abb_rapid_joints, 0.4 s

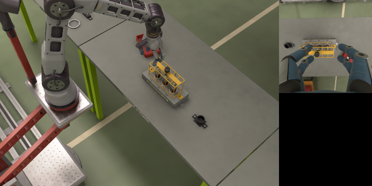R joints 29 8 108 0 64 -119, 678 -217 273, 1 0 -100, 0 100 0, 70, tips 19 -43 146, 18 42 147, -18 42 146, -18 -43 147. Torso joints 418. Base. Camera 8 -904 1388, 37 42 -83, 77 -64 2
MoveAbsJ [28.7,7.9,108.0,0.3,63.9,-119.1], vmax, fine, tool0;
g_MoveTo 69.7;
Set_thumb [18.7,-43.3,146.5];
Set_index [18.4,42.4,146.8];
Set_middle [-18.4,42.4,146.4];
Set_ring [-18.4,-42.6,146.7];
Set_torso [418.4];
Set_base [0.0,0.0,0.0];

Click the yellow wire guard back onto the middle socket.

Stop;
